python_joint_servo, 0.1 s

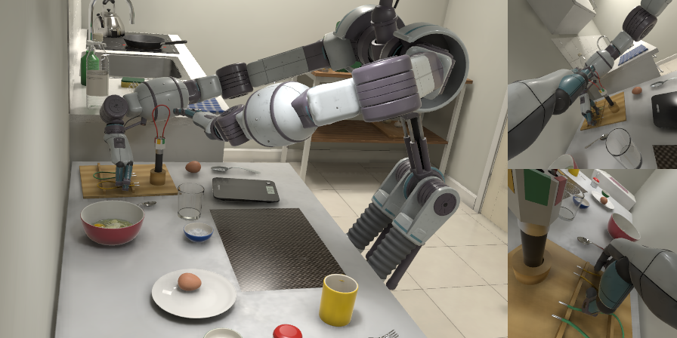R joints 85 23 -67 48 100 -74 -83, 845 -127 18, 0 0 -100, -11 99 0, 28, tips 24 25 133, 25 91 135, 9 55 93. L joints 123 56 -125 118 17 3 64, 639 61 227, 21 -43 -88, -37 80 -48, 35, tips 73 -128 92, 38 -177 119, 6 -190 125. Torso joints 481. Base. Camera 853 1611 808, -23 -90 -37, -97 20 11
right.servo_j([1.476, 0.405, -1.165, 0.840, 1.753, -1.283, -1.444])
right.gripper.move(0.028)
right.move_thumb(0.024, 0.025, 0.133)
right.move_index(0.025, 0.091, 0.135)
right.move_middle(0.009, 0.055, 0.093)
left.servo_j([2.155, 0.973, -2.178, 2.058, 0.303, 0.049, 1.116])
left.gripper.move(0.035)
left.move_thumb(0.073, -0.128, 0.092)
left.move_index(0.038, -0.177, 0.119)
left.move_middle(0.006, -0.190, 0.125)
torso.move(0.481)
base.move(0.000, 0.000, 0.000)

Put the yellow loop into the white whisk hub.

right.gripper.move(0.024)
right.move_thumb(0.024, 0.028, 0.133)
right.move_index(0.025, 0.088, 0.135)
left.move_index(0.038, -0.177, 0.120)
left.move_middle(0.006, -0.189, 0.126)
